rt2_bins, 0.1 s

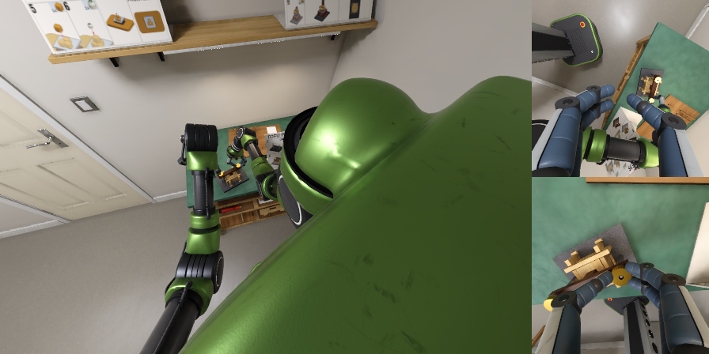R 582 -467 960, 0 0 -100, -63 -77 0, 17, tips 0 -18 144, 12 15 146, -12 17 146. L 467 -248 1258, -1 0 -100, 94 -33 -1, 16, tips 0 17 146, 12 -16 146, -12 -16 147. Base. Head -54 57. Camera 77 -60 1814, 32 -43 -84, -81 -59 0

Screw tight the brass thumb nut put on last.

0 128 128 128 128 128 115 251 128 127 129 128 128 128 128 128 128 128 128 128 128 128 128 220 128 128 128 128 128 128 128 128 128 128 128 128 128 128
